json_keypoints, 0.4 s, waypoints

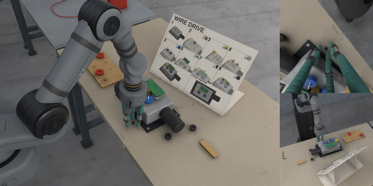R 530 18 22, 0 0 -100, -100 1 0, 34. Base. Camera 161 -584 877, 39 60 -70, 84 -54 2
{"arm": {"points": [530.3, 18.4, 141.7, 556.7, 18.2, 21.5, 502.8, 18.6, 21.8]}, "base": [0.0, 0.0, 0.000]}

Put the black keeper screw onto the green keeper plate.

{"arm": {"points": [529.9, 18.3, 141.9, 539.5, 18.2, 21.9, 519.5, 18.4, 22.0]}, "base": [0.0, -0.2, 0.000]}
